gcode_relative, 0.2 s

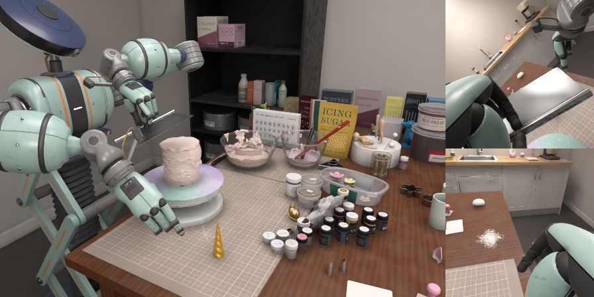R 694 -242 154, 26 43 -86, 87 -49 2, 35, tips 15 10 124, 15 76 125, 6 44 74, -10 40 65. L 463 -47 268, 27 6 -96, -93 27 -25, 0, tips 18 -36 106, 19 -55 108, 6 -45 63, -10 -43 55. Camera 1085 -707 553, -47 80 -36, 87 50 -1

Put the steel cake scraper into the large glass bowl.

T1 G91 G1 X0.0 Y0.0 Z0.0 A0.0 B0.0 C0.0 S32.0
T1 M100 (thumb) -0.1 -5.6 0.2
T1 M100 (index) -0.1 8.2 0.9
T1 M100 (middle) 0.0 0.0 3.0
T1 M100 (ring) 0.0 0.0 3.0
T2 G91 G1 X16.0 Y40.6 Z17.5 A-1.8 B-1.9 C1.1 S0.0
